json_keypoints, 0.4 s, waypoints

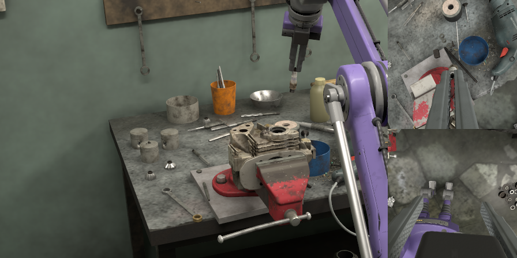R 399 -109 1278, 0 0 -100, 0 -100 0, 80. L 691 47 1121, 45 -5 -89, -40 -91 -15, 5. Camera -617 589 1576, 90 -20 -39, -25 -97 -7
{"right": {"points": [398.8, -108.8, 1397.5, 398.9, -58.9, 1277.5, 398.9, -158.9, 1277.6]}, "left": {"points": [636.9, 53.2, 1227.8, 685.8, 35.9, 1118.9, 695.6, 58.2, 1122.5]}}

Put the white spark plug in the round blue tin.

{"right": {"points": [399.1, -108.8, 1397.4, 399.1, -58.8, 1277.4, 399.1, -158.8, 1277.4]}, "left": {"points": [660.5, -29.0, 1142.0, 714.8, -33.9, 1034.6, 725.1, -17.7, 1041.0]}}
